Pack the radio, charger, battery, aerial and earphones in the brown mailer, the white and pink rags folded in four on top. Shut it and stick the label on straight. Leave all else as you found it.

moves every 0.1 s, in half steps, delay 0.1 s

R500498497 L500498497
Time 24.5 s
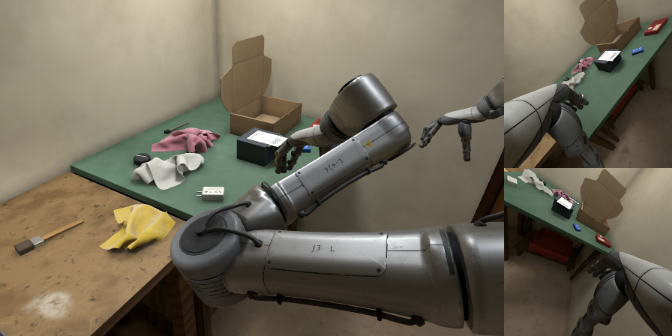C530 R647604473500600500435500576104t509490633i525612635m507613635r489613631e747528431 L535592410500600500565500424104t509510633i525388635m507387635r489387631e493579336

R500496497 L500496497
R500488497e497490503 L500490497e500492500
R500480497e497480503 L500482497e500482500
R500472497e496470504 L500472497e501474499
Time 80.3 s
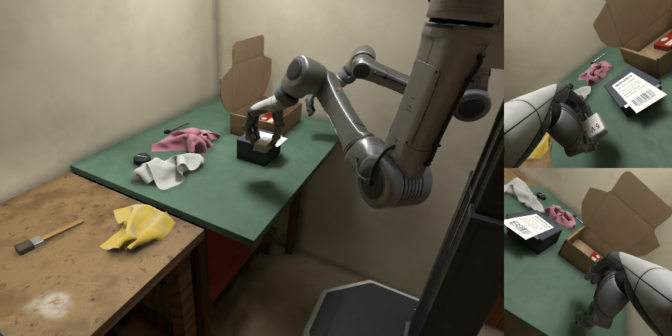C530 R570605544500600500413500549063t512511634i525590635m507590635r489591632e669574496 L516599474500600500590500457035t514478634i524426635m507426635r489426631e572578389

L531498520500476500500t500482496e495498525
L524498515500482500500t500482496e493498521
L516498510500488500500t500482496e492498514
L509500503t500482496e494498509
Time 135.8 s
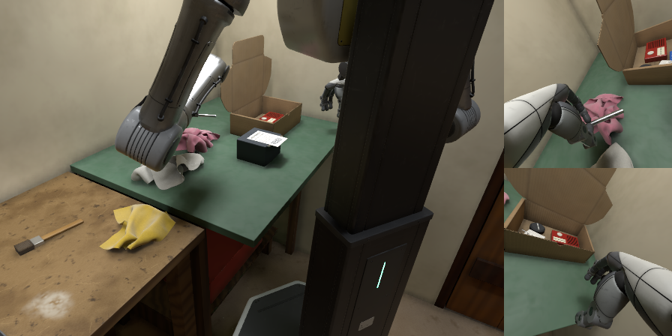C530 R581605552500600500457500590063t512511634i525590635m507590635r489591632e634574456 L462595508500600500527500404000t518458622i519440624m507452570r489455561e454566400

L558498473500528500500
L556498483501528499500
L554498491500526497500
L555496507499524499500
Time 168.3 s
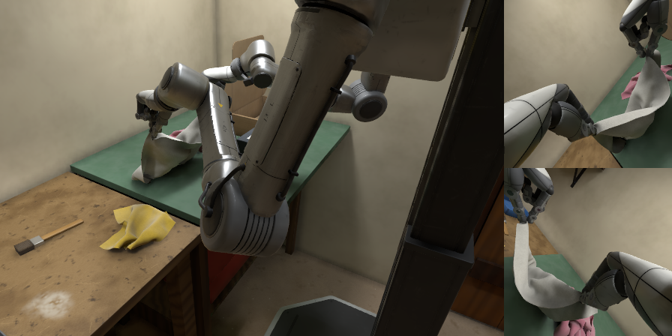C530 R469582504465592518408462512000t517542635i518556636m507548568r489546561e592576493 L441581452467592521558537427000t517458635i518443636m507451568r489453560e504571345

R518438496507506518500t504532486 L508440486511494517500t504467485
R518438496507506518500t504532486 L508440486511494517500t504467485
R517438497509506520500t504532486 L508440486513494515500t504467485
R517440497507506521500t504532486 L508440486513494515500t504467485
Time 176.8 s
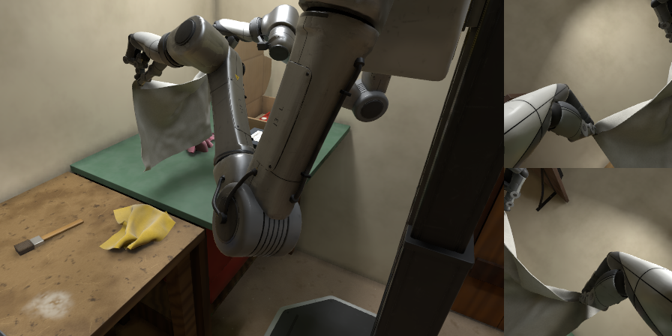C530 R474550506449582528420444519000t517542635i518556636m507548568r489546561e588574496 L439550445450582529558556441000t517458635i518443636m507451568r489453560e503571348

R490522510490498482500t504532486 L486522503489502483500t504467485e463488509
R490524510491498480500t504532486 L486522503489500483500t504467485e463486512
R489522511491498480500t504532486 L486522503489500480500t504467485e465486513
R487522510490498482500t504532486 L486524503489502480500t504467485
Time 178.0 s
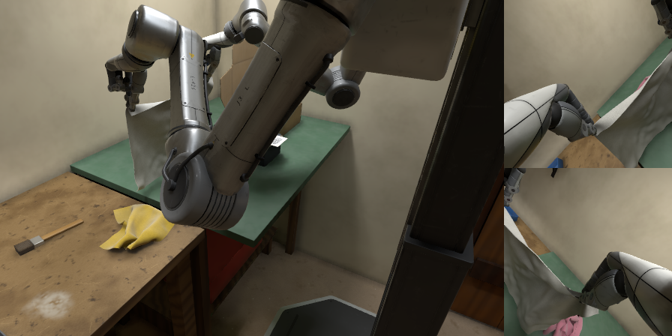C530 R468565511482598510405480524000t517542635i518556636m507548568r489546561e574569506 L431565446482598510570520431000t517458635i518443636m507451568r489453560e487565354

Rt504532486 Lt504467485
R503498500t504532486 Lt504467485
Rt504532486 Lt504467485
Rt504532486 Lt504467485
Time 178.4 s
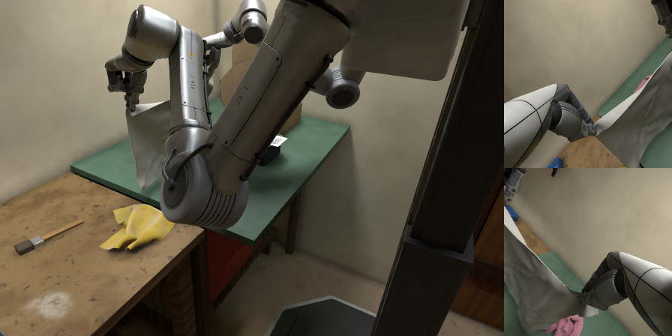C530 R468565511482598510405480524000t517542635i518556636m507548568r489546561e574569506 L431565446482598510570520431000t517458635i518443636m507451568r489453560e487565354

Rt504532486 Lt504467485
Rt504532486 Lt504467485
Rt504532486 Lt504467485
Rt504532486 Lt504467485
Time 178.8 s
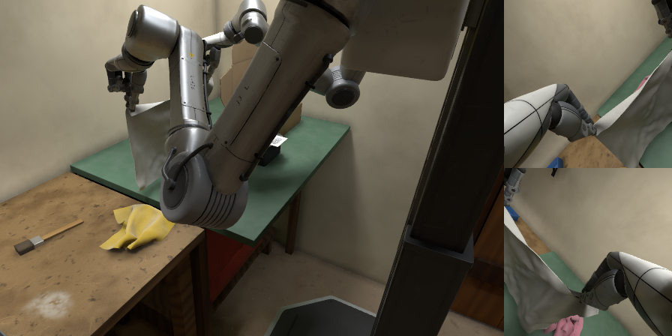C530 R468565511482598510405480524000t517542635i518556636m507548568r489546561e574569506 L431565446482598510570520431000t517458635i518443636m507451568r489453560e487565354

Rt504532486 Lt504467485
Rt504532486 Lt504467485
Rt504532486 Lt504467485
Rt504532486 Lt504467485
Rt504532486 Lt504467485
Rt504532486 Lt504467485
Rt504532486 Lt504467485
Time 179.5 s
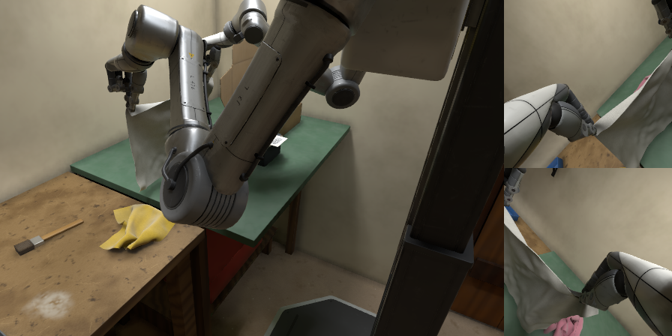C530 R468565511482598510405480524000t517542635i518556636m507548568r489546561e574569506 L431565446482598510570520431000t517458635i518443636m507451568r489453560e487565354

Rt504532486 Lt504467485
Rt504532486 Lt504467485
Rt504532486 Lt504467485
Rt504532486 Lt504467485
Rt504532486 Lt504467485
Rt504532486 Lt504467485
Rt504532486 Lt504467485
Rt504532486 Lt504467485
Rt504532486 Lt504467485
Rt504532486 Lt504467485
Rt504532486 Lt504467485
Rt504532486 Lt504467485
Rt504532486 Lt504467485
Rt504532486 Lt504467485
Rt504532486 Lt504467485
Rt504532486 Lt504467485
Rt504532486 Lt504467485
Rt504532486 Lt504467485
Rt504532486 Lt504467485
Rt504532486 Lt504467485
Rt504532486 Lt504467485
Rt504532486 Lt504467485
Rt504532486 Lt504467485
Rt504532486 Lt504467485
Rt504532486 Lt504467485
Rt504532486 Lt504467485
Rt504532486 Lt504467485
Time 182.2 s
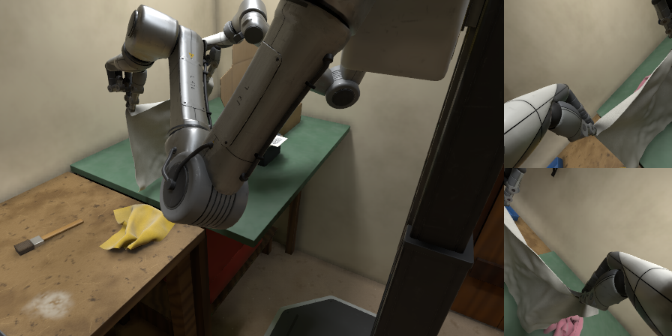C530 R468565511482598510405480524000t517542635i518556636m507548568r489546561e574569506 L431565446482598510570520431000t517458635i518443636m507451568r489453560e487565354

Rt504532486 Lt504467485
Rt504532486 Lt504467485
Rt504532486 Lt504467485
Rt504532486 Lt504467485
Rt504532486 Lt504467485
Rt504532486 Lt504467485
Rt504532486 Lt504467485
Rt504532486 Lt504467485
Rt504532486 Lt504467485
Rt504532486 Lt504467485
Rt504532486 Lt504467485
Rt504532486 Lt504467485
Rt504532486 Lt504467485
Rt504532486 Lt504467485
Rt504532486 Lt504467485
Rt504532486 Lt504467485
Rt504532486 Lt504467485
Rt504532486 Lt504467485
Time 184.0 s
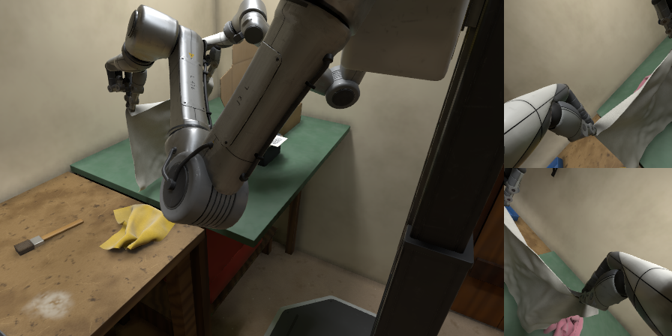C530 R468565511482598510405480524000t517542635i518556636m507548568r489546561e574569506 L431565446482598510570520431000t517458635i518443636m507451568r489453560e487565354

Rt504532486 Lt504467485
Rt504532486 Lt504467485
Rt504532486 Lt504467485
Rt504532486 Lt504467485
Rt504532486 Lt504467485
Rt504532486 Lt504467485
R500502500500502500500t504532486 L500500500t504467485
R497506503499504499500t504532486 L497506503499498499500t504467485
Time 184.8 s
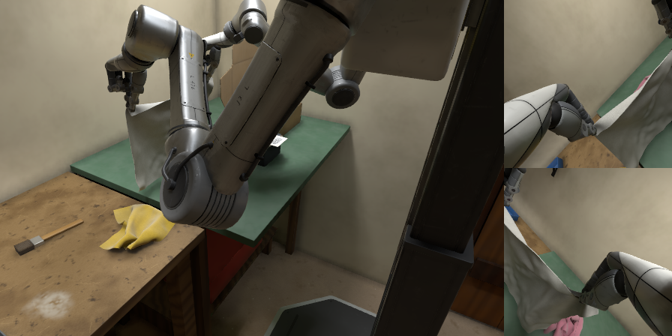C530 R468565511482598510405480525000t517542635i518556636m507548568r489546561e574569506 L431565446482598510570520431000t517458635i518443636m507451568r489453560e487565354

R494510506499508499500t504532486 L494512506500496497500t504467485
R493516507497512497500t504532486 L493516507500496497500t504467485
R496524504497512497500t504532486 L496522504499496496500t504467485
R503528500499512499500t504532486 L503528500500496497500t504467485
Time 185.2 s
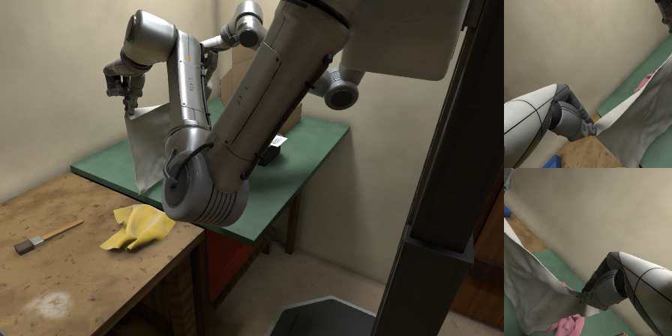C530 R466568513484598509407482531000t517542635i518556636m507548568r489546561e572569504 L429568448484598509572518433000t517458635i518443636m507451568r489453560e487565355

R511530494499508499500t504532486 L511530494t504467485
R517528491t504532486 L518528490500498500500t504467485
R520526491t504532486 L521526490t504467485
R521526490t504532486 L521526490t504467485
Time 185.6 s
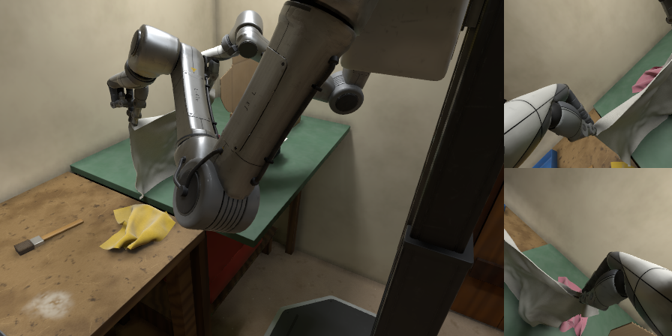C530 R468575512486599509408483536000t517542635i518556636m507548568r489546561e575571500 L432575446485598509574517434000t517458635i518443636m507451568r489453560e492567354

R520526489t504532486 L521526490t504467485
R520528489t504532486 L521526490t504467485
R521526487t504532486 L520526489t504467485
R523526489t504532486 L520524489t504467485
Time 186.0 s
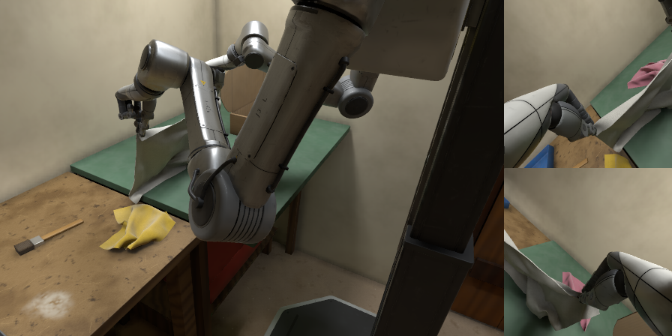C530 R473582509486599509408483536000t517542635i518556636m507548568r489546561e583574496 L436582444485598509574517435000t517458635i518443636m507451568r489453560e499570350

R523524489t504532486 L523524489t504467485
R524524487t504532486 L523524489t504467485
R524522487t504532486 L524524487t504467485
R524522487t504532486 L525522486t504467485
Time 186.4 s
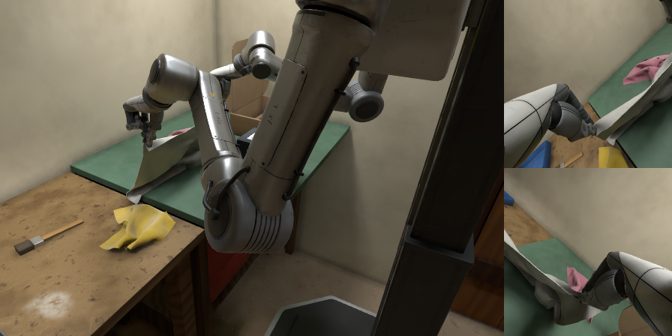C530 R478587506485599509408483536000t517542635i518556636m507548568r489546561e589575493 L441588441485598509574517434000t517458635i518443636m507451568r489453560e505571347

R524522487t504532486 L525520486t504467485
R525520486t504532486 L525520486t504467485
R528520486t504532486 L525520486t504467485
R525518486499500501500t504532486 L525520486t504467485
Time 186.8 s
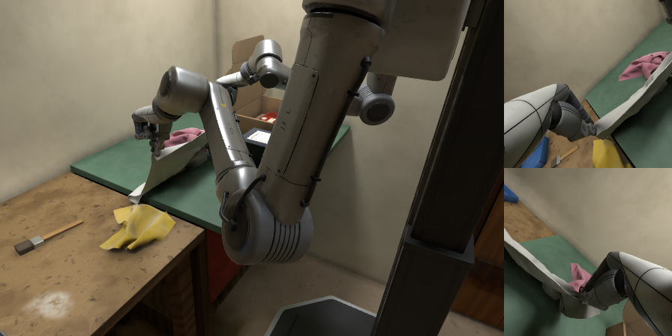C530 R483592503486599509408483536000t517542635i518556636m507548568r489546561e596576490 L446592438485598509574517434000t517458635i518443636m507451568r489453560e511573343

R525518486t504532486 L527518487t504467485
R527520487t504532486 L527518487t504467485e520500480
R527520487t504532486 L527520484t504467485e520500480
R527518484t504532486 L527520484t504467485e525502483
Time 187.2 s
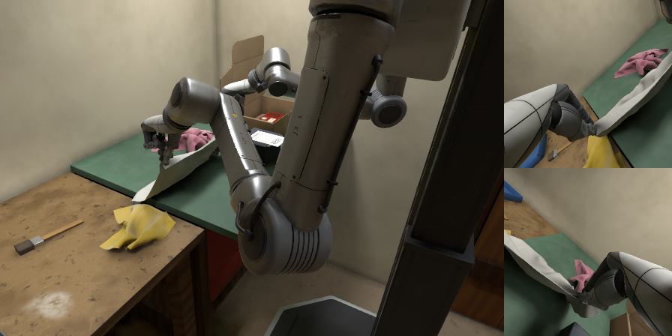C530 R489597500485599509408483536000t517542635i518556636m507548568r489546561e603577486 L452597435485598509574517434000t517458635i518443636m507451568r489453560e517573339

R527518484t504532486 L525518486t504467485e525500486
R525520486t504532486 L525518486t504467485e528500486
R524518487t504532486 L524518487t504467485
R523516489t504532486 L523516489t504467485
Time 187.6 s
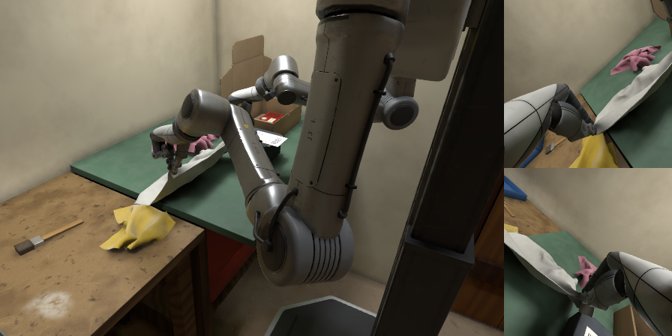C530 R493601498485599509408483536000t517542635i518556636m507548568r489546561e608576483 L456601433485598509574517434000t517458635i518443636m507451568r489453560e522573336

R518512490t504532486e520496497 L518512490t504467485
R513508493t504532486 L513508493t504467485
R508504497t504532486 L507504496t504467485
Rt504532486 L504502499t504467485
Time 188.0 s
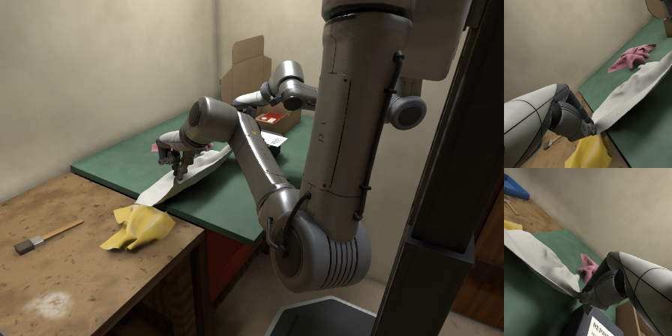C530 R496603496485599509408483536000t517542635i518556636m507548568r489546561e612576482 L459603431485598509574517434000t517458635i518443636m507451568r489453560e526573334

Rt504532486 Lt504467485
Rt504532486 Lt504467485
Rt504532486 Lt504467485
R501500499t504532486 Lt504467485
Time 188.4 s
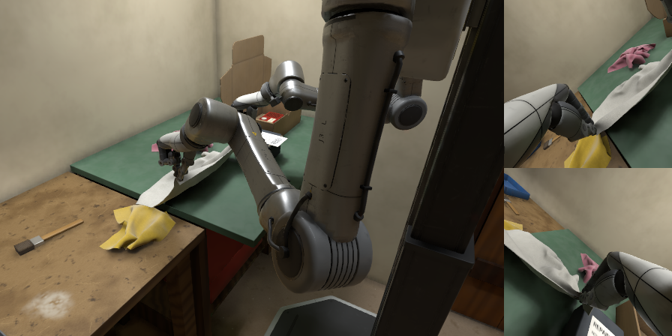C530 R497603496485599509408483536000t517542635i518556636m507548568r489546561e613576482 L460604431485598509574517434000t517458635i518443636m507451568r489453560e527573334

Rt504532486 Lt504467485
Rt504532486 Lt504467485
Rt504532486 Lt504467485
Rt504532486 Lt504467485
Rt504532486 Lt504467485
Rt504532486 Lt504467485
Rt504532486 Lt504467485
Rt504532486 Lt504467485
Rt504532486 Lt504467485
Rt504532486 Lt504467485
Rt504532486 Lt504467485
Rt504532486 Lt504467485
Rt504532486 Lt504467485
Rt504532486 Lt504467485
Rt504532486 Lt504467485
Rt504532486 Lt504467485
Rt504532486 Lt504467485
Rt504532486 Lt504467485
Rt504532486 Lt504467485
Rt504532486 Lt504467485
Rt504532486 Lt504467485
Rt504532486 Lt504467485
Rt504532486 Lt504467485
Rt504532486 Lt504467485
Rt504532486 Lt504467485
Rt504532486 Lt504467485
Rt504532486 Lt504467485
Rt504532486 Lt504467485
Rt504532486 Lt504467485
Rt504532486 Lt504467485
Rt504532486 Lt504467485
Rt504532486 Lt504467485
Rt504532486 Lt504467485
Rt504532486 Lt504467485
Rt504532486 Lt504467485
Rt504532486 Lt504467485
Rt504532486 Lt504467485
Rt504532486 Lt504467485
Rt504532486 Lt504467485
Rt504532486 Lt504467485
Rt504532486 Lt504467485
Rt504532486 Lt504467485
Rt504532486 Lt504467485
Rt504532486 Lt504467485
Rt504532486 Lt504467485
Rt504532486 Lt504467485
Rt504532486 Lt504467485
Rt504532486 Lt504467485
Rt504532486 Lt504467485
Rt504532486 Lt504467485
Rt504532486 Lt504467485
Rt504532486 Lt504467485
Rt504532486 Lt504467485
Rt504532486 Lt504467485
Rt504532486 Lt504467485
Rt504532486 Lt504467485
Rt504532486 Lt504467485
Rt504532486 Lt504467485
Rt504532486 Lt504467485
Rt504532486 Lt504467485
R504500499t504532486 L504500499t504467485
R507502496499500499500t504532486 L507502496499500499500t504467485
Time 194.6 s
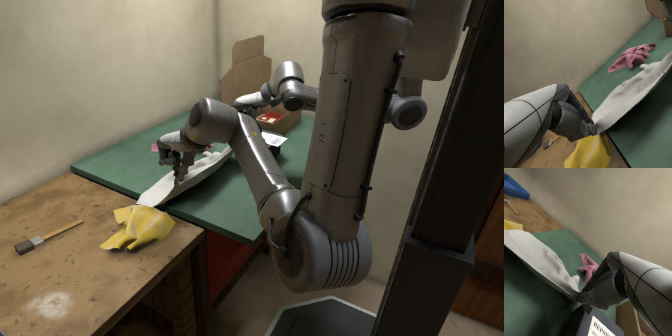C530 R497604496485599509408483536000t517542635i518556636m507548568r489546561e613576482 L460604431485598509574517434000t517458635i518443636m507451568r489453560e527573334

R511506491499502496500t504532486 L511506491499500496500t504467485
R517510489497502494500t504532486 L517510489497500494500t504467485
R523514486497502494500t504532486 L523514486496500493500t504467485
R525518483496502493500t504532486 L525518483496500493500t504467485
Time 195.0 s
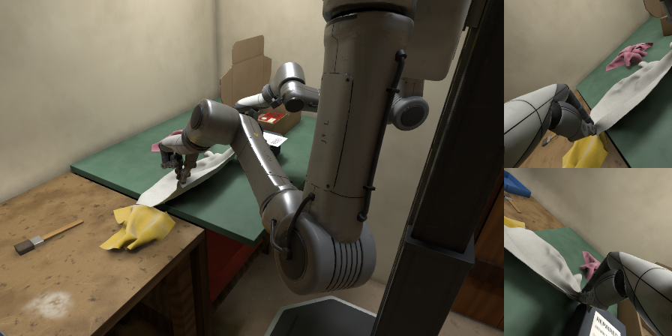C530 R499606494488599507408487537000t517542635i518556636m507548568r489546561e615576480 L462606429488599507574514434000t517458635i518443636m507451568r489453560e528573332

R527520481494504492500t504532486 L527520481496500493500t504467485
R527520481494504492500t504532486 L527520481494500492500t504467485
R528520480496502493500t504532486 L528518483494500492500t504467485
R530518481497502492500t504532486 L528518483494500492500t504467485
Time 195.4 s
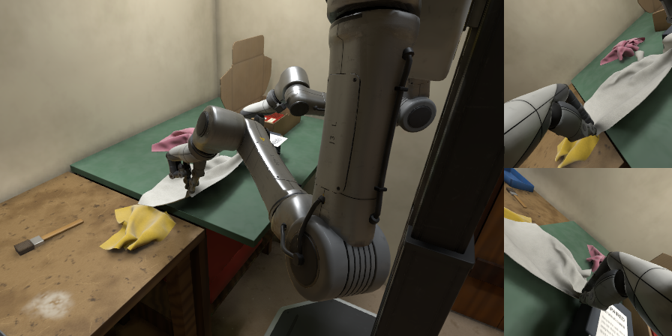C530 R505610490494600503408493540000t517542635i518556636m507548568r489546561e618575476 L468610425494600503575507434000t517458635i518443636m507451568r489453560e532572330

R530516481497504492500t504532486 L530518481494502492500t504467485
R531516480496504493500t504532486 L531516480496502493500t504467485
R531514480496502496500t504532486 L532512481497500494500t504467485
R534510480t504532486 L535510481t504467485
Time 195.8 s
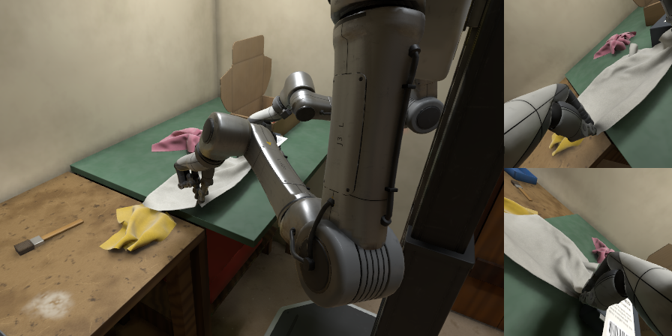C530 R512614485500600501409499542000t517542635i518556636m507548568r489546561e622574471 L475614421500600500574500433000t517458635i518443636m507451568r489453560e536571326

R535508481t504532486 L535508481t504467485
R535508481t504532486 L535508481t504467485
R535506481t504532486e534488491 L534506480t504467485
R535506481t504532486 L534506480t504467485
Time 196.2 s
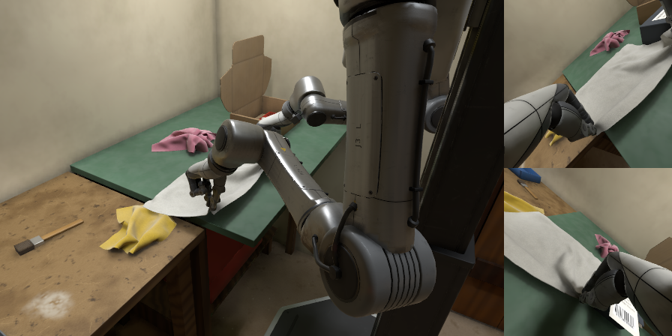C530 R519616481500600500409500542000t517542635i518556636m507548568r489546561e630572468 L482616417500600500575500433000t517458635i518443636m507451568r489453560e543569322

R535506481t504532486 L537506480t504467485
R535506479t504532486 L537506480t504467485e531486477
R534506480t504532486 L532506481t504467485e527486479
R530506484t504532486 L530506484t504467485e528486483
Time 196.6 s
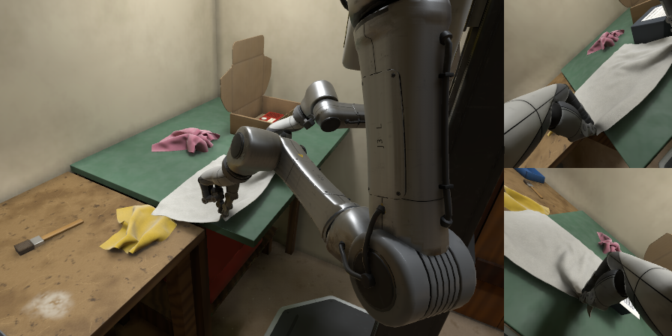C530 R527618477500600500409500542000t517542635i518556636m507548568r489546561e638569464 L490618412500600500574500433000t517458635i518443636m507451568r489453560e550566318

R524504487t504532486 L524504487t504467485e525488488
R518504490t504532486 L518504490t504467485e518492490
R511502494t504532486 L511502494t504467485e511496494
Rt504532486 L504500499t504467485e504498499
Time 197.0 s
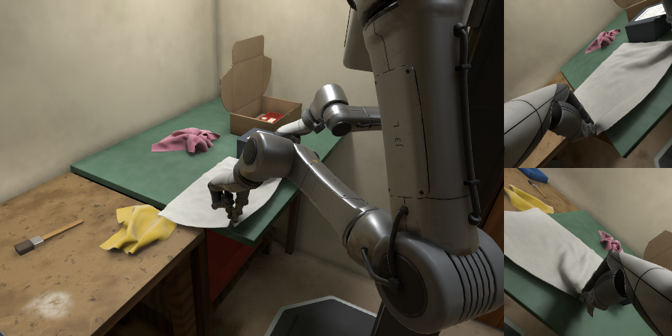C530 R531619474500600500409500542000t517542635i518556636m507548568r489546561e642567462 L495619409500600500575499433000t517458635i518443636m507451568r489453560e554564316

Rt504532486 Lt504467485e501500499
Rt504532486 Lt504467485
Rt504532486 Lt504467485
Rt504532486 Lt504467485
Rt504532486 Lt504467485
Rt504532486 Lt504467485
Rt504532486 Lt504467485
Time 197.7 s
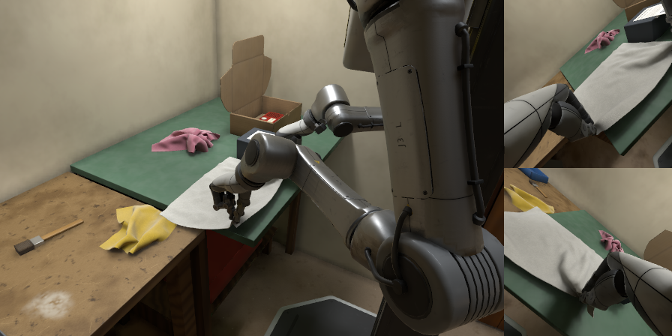C530 R531619474500600500409500542000t517542635i518556636m507548568r489546561e642567462 L495619409500600500574499433000t517458635i518443636m507451568r489453560e554564316

Rt504532486 Lt504467485
R501500501t504532486 Lt504467485
R501502501t504532486 L500500503t504467485
Rt504532486 Lt504467485
Rt504532486 Lt504467485
Rt504532486 Lt504467485
Rt504532486 Lt504467485
R500498500t504532486 Lt504467485
R496496501t504532486 L496496501t504467485
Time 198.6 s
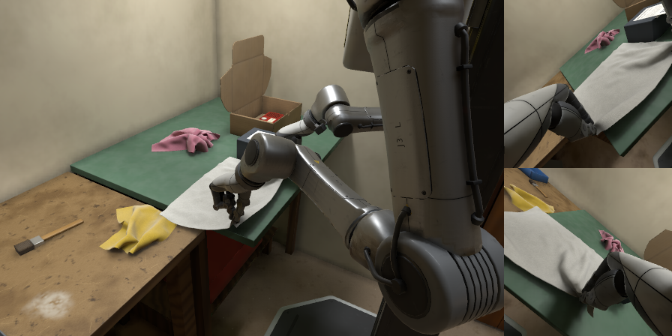C530 R532619474500600500409500542000t517542635i518556636m507548568r489546561e642567462 L495619410500600500574499433000t517458635i518443636m507451568r489453560e554564316

R490494504500500497500t504532486 L493492504t504467485
R484488507501500496500t504532486 L487488507499500499500t504467485
R480484511501500493500t504532486 L482484510499500496500t504467485
R473482513503500491500t504532486 L479480510497500494500t504467485
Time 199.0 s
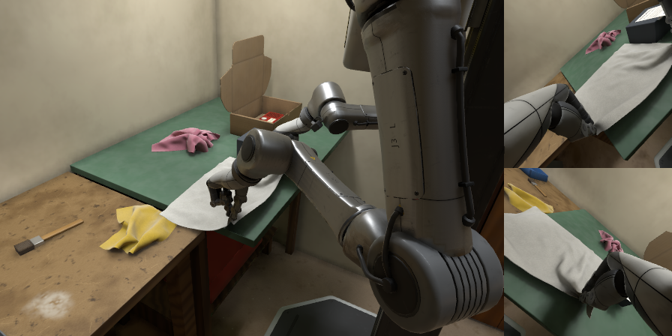C530 R529617476503600501409502542000t517542635i518556636m507548568r489546561e637569464 L492617411502600499574498433000t517458635i518443636m507451568r489453560e551565318

R470480513503500491500t504532486 L476476513497500494500t504467485
R469478514503500491500t504531486 L472478514497498494500t504467485
R469478514501500493500t504531486 L472480514497498494500t504467485
R469482514501500493500t504532486e448518536 L470482516497500494500t504467485
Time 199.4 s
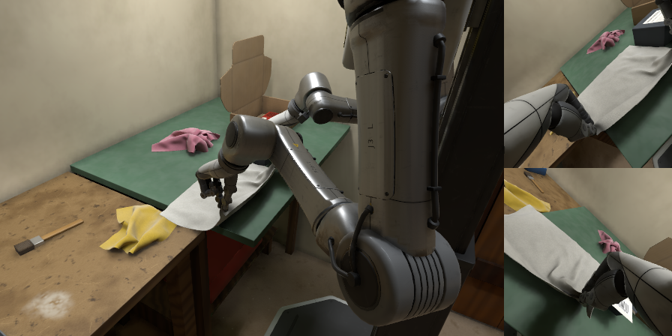C530 R522612479509600502409507542000t517542635i518556636m507548568r489546561e626573466 L486612414506600497575494434000t517458635i518443636m507451568r489453560e542568321

R469486517503500491500t504532486e445516556 L469484517496500493500t504467485
R468488519501500490500t504532486e441514546 L469488517494500492500t504467485i506531485
R465490519500502489500t504531486e437512527 L468492519494500492500t504467485
R465494516498502487500t504531486e437508533 L468494519494500492500t504467485
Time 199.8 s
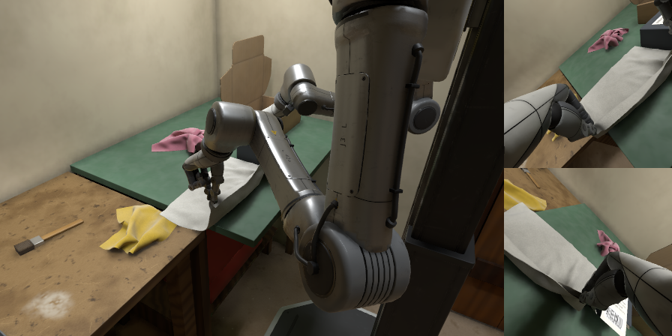C530 R516610482515599503410512542000t517542635i518556636m507548568r489546561e618576474 L480610417511599494574488434000t517458635i518443636m507451568r489453560e534571326

R465496516499500490500t504531486e440504547 L469496517496500493500t504467485
R466498520499500490500t504531486e441504540 L468498516496500493500t504467485
R468498519500502489500t504531486e442502524 L469498517496500493500t504467485
R466498517500502489500t504531486e442498530 L469500517494500492500t504467485
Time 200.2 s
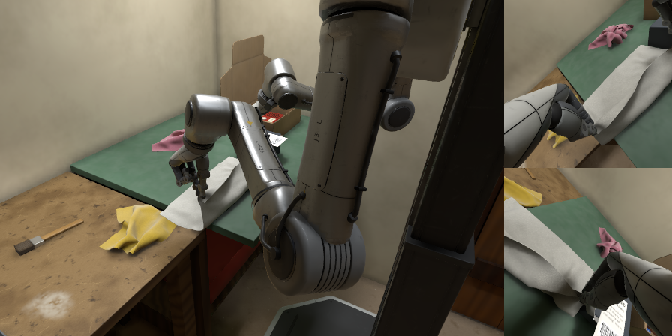C530 R507610487525597502412521543000t517542635i518556636m507548568r489546561e601577483 L472610421518598490573480435000t517458635i518443636m507451568r489453560e522572334

R466502517499500490500t504531486e444494543 L469504517494500492500t504467485
R466508517499502490500t504531486e448494536 L469510517496500493500t504467485
R468512519499502490500t504531486 L472512517496500493500t504467485
R470514516499502490500t504531486 L472516514496500493500t504467485
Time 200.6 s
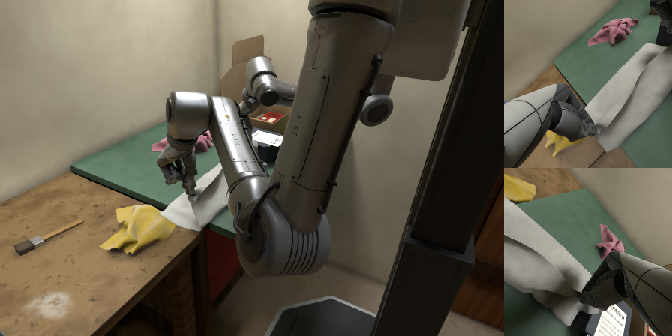C530 R500611490532595501415528544000t517542635i518556636m507548568r489546561e592576489 L466612425524596487572473436000t517458635i518443636m507451568r489453560e515572339

R472518514500502492500t504531486 L473518513496500493500t504467485
R475522514499502493500t504531486e461492523 L476520513496500493500t504467485
R476524516497502492500t504531486e462486538 L477522514496500493500t504467485
R476526516497502492500t504531486e461486529 L477524514496500493500t504467485
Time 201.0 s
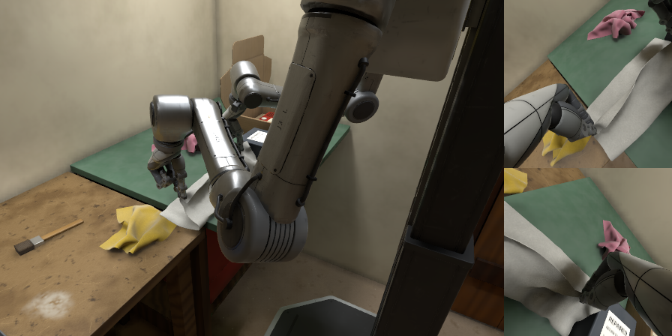C530 R494617494540592499418536545000t517542635i518556636m507548568r489546561e580574494 L459617428530594483570466437000t517458635i518443636m507451568r489453560e507572346

R476524513499502493500t504531486 L479524513496500493500t504467485
R477522511499502493500t504531486 L479520510497500494500t504467485
R480518509499500493500t504531486 L483516509499500496500t504467485
R486514506499500496500t504531486e475492512 L487512507499500496500t504467485
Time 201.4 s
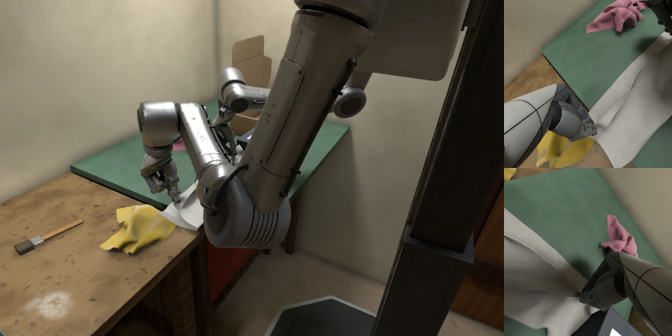C530 R488622497546589497421542545000t517542635i518556636m507548568r489546561e573572496 L455622431535591480567460438000t517458635i518443636m507451568r489453560e502571351

R492510506t504531486e483492517 L492508506t504467485
R497504506500500500500t504531486e490494513 L496504504t504467485
Rt504531486 L501500501t504467485
Rt504531486 Lt504467485
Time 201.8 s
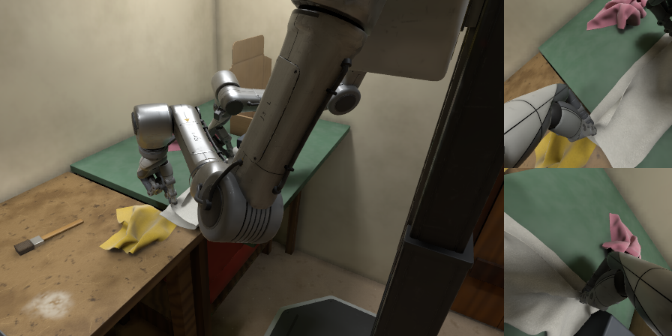C530 R487624498547588497422543545000t517542635i518556636m507548568r489546561e571571498 L453623432536591479567459438000t517458635i518443636m507451568r489453560e500571353

Rt504531486 Lt504467485
R501498499t504531486 Lt504467485
Rt504531486 Lt504467485
Rt504531486 Lt504467485
Rt504531486 Lt504467485
Rt504531486 Lt504467485
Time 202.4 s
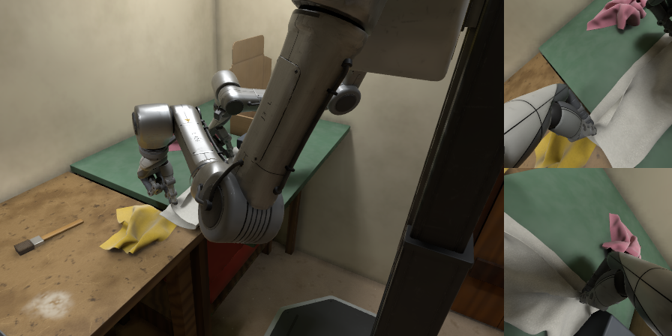C530 R487624497547588497422543545000t517542635i518556636m507548568r489546561e571571498 L453623431536591480567459438000t517458635i518443636m507451568r489453560e500571353

Rt504531486 Lt504467485
Rt504531486 Lt504467485
R504498499t504531486 L503498497t504467485
Rt504531486 Lt504467485
Rt504531486 Lt504467485
Rt504531486 Lt504467485
Rt504531486 Lt504467485
Rt504531486 Lt504467485
Rt504531486 Lt504467485
Rt504531486 Lt504467485
Rt504531486 Lt504467485
Rt504531486 Lt504467485
Rt504531486 Lt504467485
Rt504531486 Lt504467485
Rt504531486 Lt504467485
Rt504531486 Lt504467485
Rt504531486 Lt504467485
Rt504531486 Lt504467485
Rt504531486 Lt504467485
Rt504531486 Lt504467485
Rt504531486 Lt504467485
Rt504531486 Lt504467485
Rt504531486 Lt504467485
Rt504531486 Lt504467485
Rt504531486 Lt504467485
Rt504531486 Lt504467485
Rt504531486 Lt504467485
Rt504531486 Lt504467485
Rt504531486 Lt504467485
Rt504531486 Lt504467485
Rt504531486 Lt504467485
Rt504531486 Lt504467485
Rt504531486 Lt504467485
Rt504531486 Lt504467485
Rt504531486 Lt504467485
Rt504531486 Lt504467485
Rt504531486 Lt504467485
Rt504531486 Lt504467485
Rt504531486 Lt504467485
Rt504531486 Lt504467485
Rt504531486 Lt504467485
Rt504531486 Lt504467485
Rt504531486 Lt504467485
Rt504531486 Lt504467485
Rt504531486 Lt504467485
Rt504531486 Lt504467485
Rt504531486 Lt504467485
Rt504531486 Lt504467485
Rt504531486 Lt504467485
Rt504531486 Lt504467485
Rt504531486 Lt504467485
Rt504531486 Lt504467485
Rt504531486 Lt504467485
Rt504531486 Lt504467485
Rt504531486 Lt504467485
Rt504531486 Lt504467485
Rt504531486 Lt504467485
Rt504531486 Lt504467485
Rt504531486 Lt504467485
Rt504531486 Lt504467485
Rt504531486 Lt504467485
Rt504531486 Lt504467485
Rt504531486 Lt504467485
Rt504531486 Lt504467485
Rt504531486 Lt504467485
Rt504531486 Lt504467485
Rt504531486 Lt504467485
Rt504531486 Lt504467485
Rt504531486 Lt504467485
Rt504531486 Lt504467485
Rt504531486 Lt504467485
Rt504531486 Lt504467485
Rt504531486 Lt504467485
Rt504531486 Lt504467485
Rt504531486 Lt504467485
Rt504531486 Lt504467485
Rt504531486 Lt504467485
Rt504531486 Lt504467485
Rt504531486 Lt504467485
Rt504531486 Lt504467485
Rt504531486 Lt504467485
Rt504531486 Lt504467485
Rt504531486 Lt504467485
Rt504531486 Lt504467485
Rt504531486 Lt504467485
Rt504531486 Lt504467485
Rt504531486 Lt504467485
Rt504531486 Lt504467485
Rt504531486 Lt504467485
Rt504531486 Lt504467485
Rt504531486 Lt504467485
Rt504531486 Lt504467485
Rt504531486 Lt504467485
Rt504531486 Lt504467485
Rt504531486 Lt504467485
Rt504531486 Lt504467485
Rt504531486 Lt504467485
R500498500t504531486 L501498501t504467485
R499500501t504531486 L500500503t504467485
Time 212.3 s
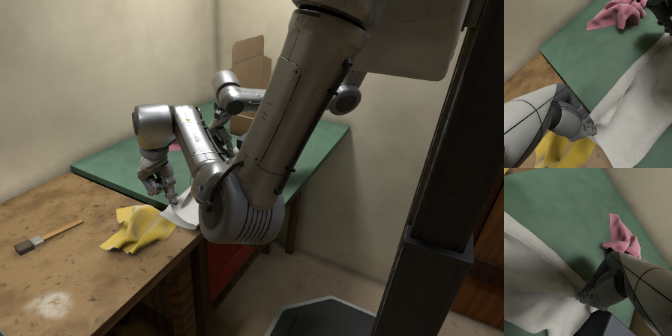C530 R487624497547588497422543545000t517542635i518556636m507548568r489546561e571571498 L454623431536591480567459438000t517458635i518443636m507451568r489453560e501571352

R494500503t504531486 L497502503499500499500t504467485
R493500504t504531486 L496502501t504467485
R490502504500502500500t504531486 L494502503t504467485
R490504504t504531486 L493504504t504467485
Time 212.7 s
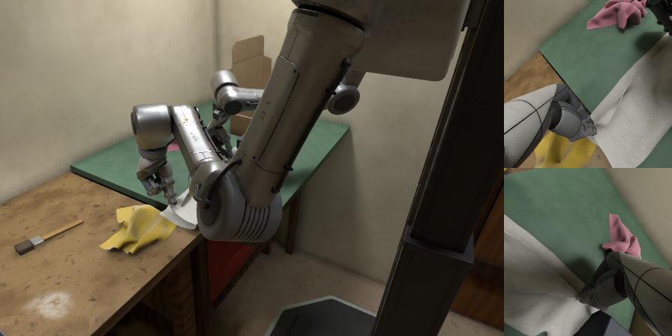C530 R486624498547588497422543545000t517542635i518556636m507548568r489546561e569571498 L453624432537591479567458438000t517458635i518443636m507451568r489453560e499571354

R492502506t504531486 L493504504t504467485
R493502504t504531486 L496502504t504467485
R494502503t504531486 L497502503t504467485
R497500503t504531486 L499500501t504467485
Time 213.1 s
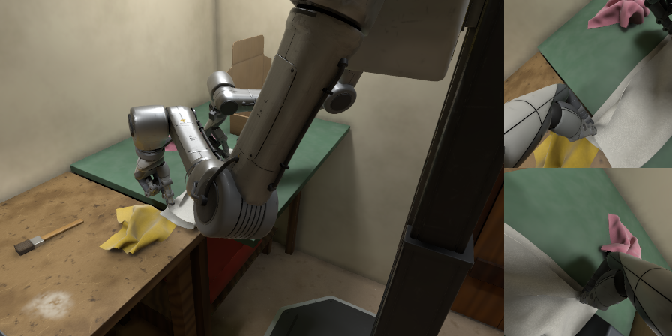C530 R483625499547588496422543546000t517542635i518556636m507548568r489546561e567570498 L451625433537591479567458438000t517458635i518443636m507451568r489453560e498570355

Rt504531486 Lt504467485
Rt504531486 Lt504467485
Rt504531486 Lt504467485
Rt504531486 Lt504467485
Rt504531486r500501500 Lt504467485
Rt503525489i504476489m500500502r500500501 Lt503474489i505525489m500500502r500501501
Rt500507496i501495497m500499506r500498505 Lt500492496i501505497m500501506r500502505
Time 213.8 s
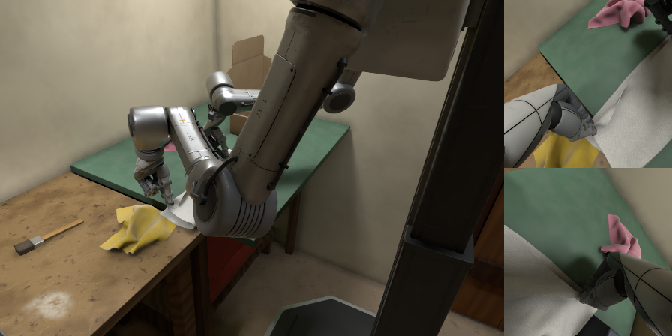C530 R483625499547588497422543546000t517542635i518556636m507548568r489546561e567570498 L451625433537591479567459438000t517458635i518443636m507451568r489453560e498570355

Rt498490499i498516501m500499509r501496508 Lt498510498i498486500m500502511r500503509
Rt498485500i498518500m500501508r500498508 Lt498515499i499483499r500501508
Rt497483500i498519499m500500506r500499506 Lt497518500i498482499m500502505r500501506
Rt498491500i499508499m500500502 Lt498510501i499491500m500500502r500501503
